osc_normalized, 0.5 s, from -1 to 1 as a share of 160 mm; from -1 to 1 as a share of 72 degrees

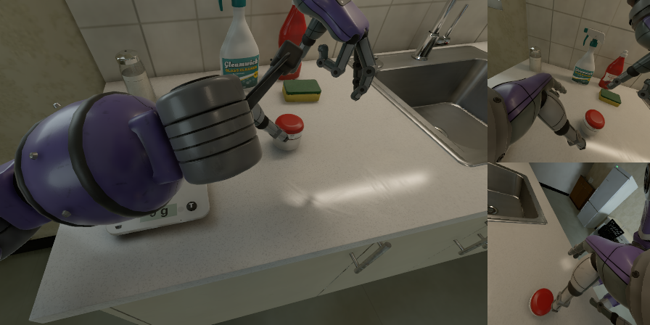R 497 -229 169, 2 2 -100, -75 -66 -3, 96, tips 15 -12 123, 24 104 125, 6 106 126, -10 41 66. L 477 -108 120, 33 -63 -70, -89 -46 0, 72, tips 15 13 123, 16 -106 124, 6 -43 74, -10 -40 66. Camera 173 -17 365, 64 -15 -75, -22 -98 0

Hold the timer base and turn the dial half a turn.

[0.000, 0.000, 0.000, 0.000, 0.000, 0.000, -1.00, 0.000, 0.000, 0.000, 0.000, 0.000, 0.000, 0.000, 0.000, 0.000, 0.000, 0.000, 0.000, -0.002, 0.006, 0.003, 0.004, 0.004, -0.004, -0.50, 0.000, 0.000, 0.000, 0.000, 0.000, 0.000, 0.000, 0.000, 0.000, 0.000, 0.000, 0.000]
